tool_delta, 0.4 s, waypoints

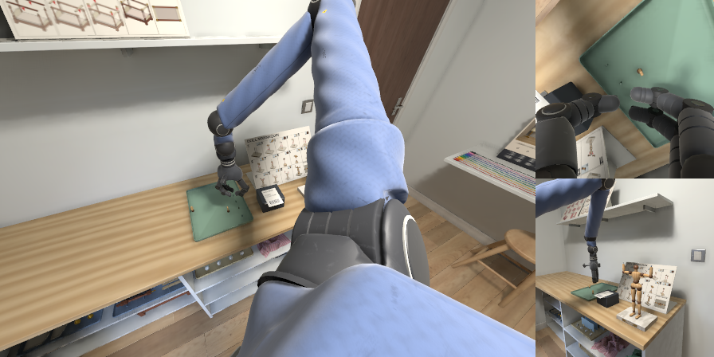R -162 610 607, 1 100 1, -97 1 26, 13, tips 0 -19 159, 15 17 160, -15 17 160. Base. Head -56 40. Camera 725, 0 65 76, 100 0 0

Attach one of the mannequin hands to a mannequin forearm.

R520536558499500499499t500500500i500500500m500500500 E501500
